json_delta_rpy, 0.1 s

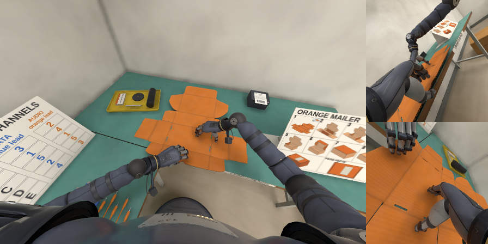R 504 -100 15, 2 2 -100, 26 96 3, 96, tips 15 -10 123, 21 104 125, 2 108 125, -12 107 122, -28 104 102. L 356 31 36, 35 -41 -84, -38 76 -52, 35, tips 17 -21 124, 21 -69 125, 4 -73 125, -12 -70 122, -28 -72 109. Base. Head 5 52. Camera 122 7 631, 62 5 -78, 8 -100 0

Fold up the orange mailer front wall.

{"left": {"position": {"x": 5.2, "y": -0.1, "z": 6.0}, "rotation": {"roll": 1.9, "pitch": 3.0, "yaw": 1.1}, "grip": 0.21, "thumb": {"thumb_x": -1.0, "thumb_y": 8.8, "thumb_z": 2.0}, "index": {"index_x": 0.0, "index_y": -3.5, "index_z": 0.9}, "ring": {"ring_x": 0.0, "ring_y": -2.1, "ring_z": 0.0}, "little": {"little_x": 0.0, "little_y": -1.6, "little_z": 0.0}}}
